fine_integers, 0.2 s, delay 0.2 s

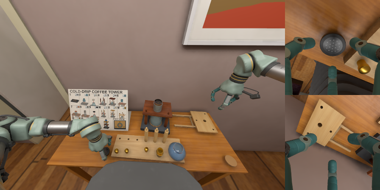R 527 -426 268, 0 0 -100, -1 100 0, 61, tips 0 -39 146, 33 19 146, -33 19 146. L 337 240 46, 0 0 -100, 87 -49 0, 68, tips 0 42 147, 36 -21 146, -36 -21 147. Base. Camera 112 3 645, 78 3 -62, 4 -100 0
52667,-42642,26808,-173,31406,59,6126,0,-3902,14623,3339,1889,14619,-3347,1906,14616,33673,23999,4559,-27129,-15824,41,6773,0,4181,14674,3610,-2118,14640,-3633,-2093,14690,0,0,0

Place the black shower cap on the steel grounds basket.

52715,-42771,26754,-155,31402,-2,6121,0,-3849,14620,3311,1892,14614,-3292,1903,14609,33691,23991,3756,-27136,-15818,44,6780,0,4208,14690,3644,-2103,14716,-3668,-2103,14695,21,5,1
